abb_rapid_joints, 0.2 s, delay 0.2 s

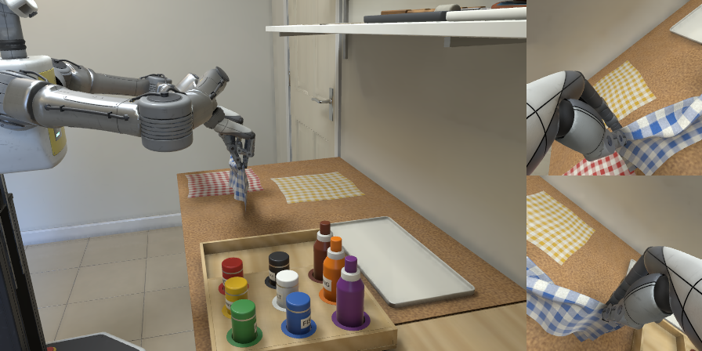R joints 69 52 -60 111 -133 85 -107, 623 -127 189, 5 -1 -100, 100 -6 6, 0, tips 17 44 135, 18 56 136, 7 49 68, -11 46 60. L joints 66 45 -70 121 36 -86 85, 635 70 191, 6 -1 -100, -100 6 -6, 0, tips 17 -43 134, 18 -57 135, 7 -48 68, -11 -46 60. Torso joints 733. Base. Camera 375 -1354 568, 23 92 -32, 97 -26 -4
T_ROB_R: MoveAbsJ [69.4,52.4,-59.8,110.5,-132.9,84.7,-106.7], vmax, fine, tool0;
T_ROB_R: g_MoveTo 0.0;
T_ROB_R: Set_thumb [17.3,43.6,135.5];
T_ROB_R: Set_index [18.1,56.0,135.8];
T_ROB_R: Set_middle [7.0,48.5,67.6];
T_ROB_R: Set_ring [-10.8,46.2,60.1];
T_ROB_L: MoveAbsJ [66.3,45.1,-69.7,121.2,36.5,-86.4,85.0], vmax, fine, tool0;
T_ROB_L: g_MoveTo 0.0;
T_ROB_L: Set_thumb [17.3,-42.5,133.6];
T_ROB_L: Set_index [18.5,-57.3,134.9];
T_ROB_L: Set_middle [6.9,-48.4,67.6];
T_ROB_L: Set_ring [-10.9,-46.2,60.2];
Set_torso [732.8];
Set_base [0.0,0.0,0.0];

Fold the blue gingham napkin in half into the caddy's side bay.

T_ROB_R: MoveAbsJ [70.6,53.1,-59.3,112.0,-133.2,85.7,-106.0], vmax, fine, tool0;
T_ROB_R: Set_thumb [22.0,80.6,117.7];
T_ROB_R: Set_index [24.8,21.1,116.7];
T_ROB_R: Set_middle [7.0,48.0,68.0];
T_ROB_R: Set_ring [-10.8,46.0,60.4];
T_ROB_L: MoveAbsJ [67.1,45.5,-69.0,122.6,36.0,-87.6,85.3], vmax, fine, tool0;
T_ROB_L: Set_thumb [20.2,-72.2,119.6];
T_ROB_L: Set_index [23.3,-28.5,119.5];
T_ROB_L: Set_middle [6.8,-48.4,67.5];
T_ROB_L: Set_ring [-10.9,-46.3,60.2];
Set_base [-0.1,0.1,0.0];
